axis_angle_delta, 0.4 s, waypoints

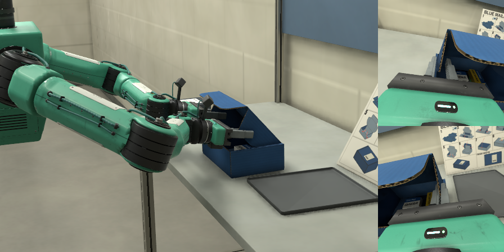R 687 -216 123, 99 1 -17, 1 -100 0, 2. L 689 12 126, 98 -2 -17, -2 -100 -1, 24. Base. Camera 45 -1727 602, 28 92 -27, 95 -30 -3

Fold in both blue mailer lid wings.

right position: 0.1 -0.1 -0.1; rotation: 0.80 -0.10 -0.59 0.3; gripper: 0.0
left position: -3.9 0.2 0.7; rotation: 0.74 0.01 0.67 0.3
base: -0.1 0.1 0.0
